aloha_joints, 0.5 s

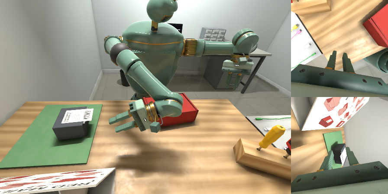R joints 118 -8 -134 51 142 -150 101, 645 -194 137, 9 -93 -35, 5 -35 94, 40. L joints 122 75 -84 123 137 -121 44, 465 348 180, 22 1 -98, -69 -70 -17, 20. Torso joints 188. Base. Camera 969 -140 498, -80 11 -59, 10 99 5
[2.121, 1.317, -1.458, 2.140, 2.390, -2.118, 0.763, 0.18, 2.065, -0.143, -2.341, 0.897, 2.474, -2.618, 1.760, 0.36, 0.188, 0.000, 0.000, 0.000]

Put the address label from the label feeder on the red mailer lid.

[2.124, 1.318, -1.457, 2.144, 2.393, -2.120, 0.767, 0.18, 2.063, -0.150, -2.365, 0.900, 2.468, -2.623, 1.775, 0.36, 0.188, -0.002, -0.001, 0.000]
